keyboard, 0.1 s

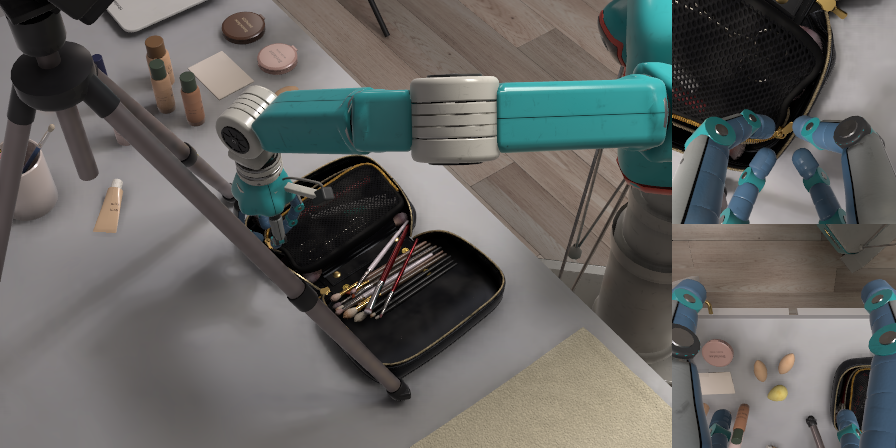R 37 928 1286, 0 100 0, -20 0 -98, 126, tips 0 -73 123, 72 0 123, 0 72 123, -72 0 123. L -147 1107 906, 0 100 1, 40 0 -92, 22, tips 0 18 123, 18 0 123, 0 -17 123, -18 0 123. Camera 1175, -4 77 64, 100 5 0

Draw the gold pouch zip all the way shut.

L> f1
